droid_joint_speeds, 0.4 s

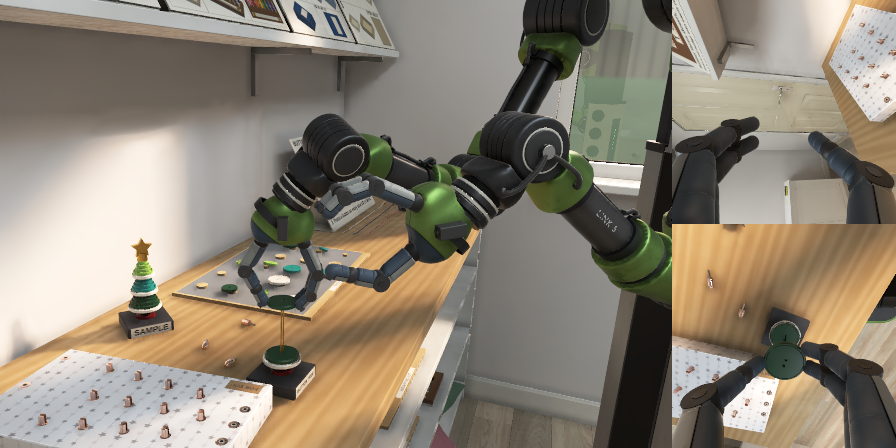R joints -39 30 81 -22 -77 -147, 581 137 940, 0 0 -100, -100 -8 0, 38, tips 0 -28 145, 12 26 146, -12 27 146. L joints 15 -16 144 0 -85 0, 507 338 1092, 96 26 -13, -13 -3 -99, 53, tips 0 35 145, 12 -35 146, -12 -35 146. Torso joints 641. Base. Camera 512 907 1265, -1 -96 -26, -100 0 4

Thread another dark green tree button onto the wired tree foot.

[0.00, -0.01, -0.04, 0.00, 0.05, 0.02, 0.82, 0.000, 0.000, 0.000, 0.000, 0.000, 0.000, 0.000, 0.000, 0.000, 0.00, 0.00, 0.00, 0.00, 0.00, 0.00, 0.58, 0.000, 0.000, 0.000, 0.000, 0.000, 0.000, 0.000, 0.000, 0.000, 0.000, 0.000, 0.000, 0.000]
